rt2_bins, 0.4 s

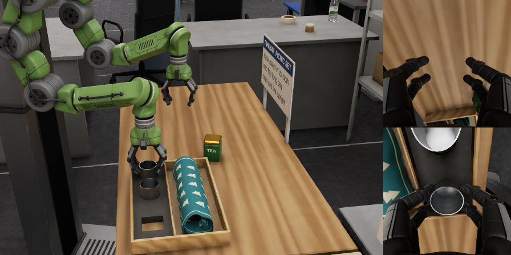R 360 -210 62, 0 0 -100, -98 -19 0, 38, tips 19 -27 146, 18 27 146, -18 26 146, -18 -27 146. L 393 175 126, 0 0 -100, 100 0 0, 63, tips 18 39 147, 18 -40 147, -18 -40 147, -18 40 147. Base. Camera 692 -1367 806, -15 88 -45, 99 15 -2

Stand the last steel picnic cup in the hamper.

0 128 128 127 128 128 128 177 128 119 130 128 142 132 128 141 132 128 114 132 128 128 128 128 128 128 128 128 128 128 128 128 128 128 128 128 128 128 128 128 128 128
